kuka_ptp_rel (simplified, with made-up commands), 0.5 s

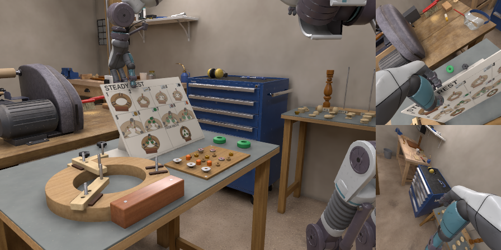R joints 113 22 -60 113 67 -115 78, 599 53 573, 0 0 -100, 100 0 0, 119, tips 21 -14 152, 30 130 154, 6 130 155. L joints -23 144 -72 99 54 41 114, 232 824 251, -31 -36 -88, -58 -66 48, 11, tips 21 -41 153, 34 -73 154, 9 -72 154. Torso joints 517. Base. Camera -887 663 373, 97 -5 -24, -5 -100 0

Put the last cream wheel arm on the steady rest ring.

R: PTP_REL {A1 0.00, A2 0.03, A3 0.02, A4 0.05, A5 0.02, A6 -0.02, A7 0.02}
L: PTP_REL {A1 0.04, A2 0.02, A3 -0.03, A4 0.05, A5 0.01, A6 -0.02, A7 -0.04}
L: GRIP(0.3)
L: SET_thumb({thumb_x 0.2, thumb_y -3.7, thumb_z 0.0})
L: SET_index({index_x 0.1, index_y 6.3, index_z 0.1})
L: SET_middle({middle_x 0.1, middle_y 1.1, middle_z 0.9})
